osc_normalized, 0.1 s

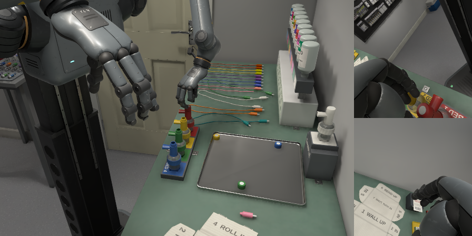R 516 -253 507, 0 0 -100, 100 0 0, 96, tips 17 -13 122, 29 106 123, 6 107 125, -18 107 121. L 243 298 153, 0 0 -100, 9 100 1, 32, tips 17 -23 124, 26 -71 124, 6 -71 125, -13 -40 66. Base. Camera 851 -529 729, -53 66 -53, 79 61 -4

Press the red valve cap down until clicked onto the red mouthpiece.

[0.000, 0.000, 0.000, 0.000, 0.000, 0.000, -1.00, 0.000, 0.000, 0.000, 0.000, 0.000, 0.000, 0.000, 0.000, 0.000, 0.000, 0.000, 0.000, 0.000, 0.000, 0.000, 0.000, 0.000, 0.000, 0.52, 0.000, -0.016, 0.000, 0.001, 0.013, 0.000, 0.000, 0.016, 0.000, 0.000, 0.000, 0.000, 0.000, 0.000, 0.000]
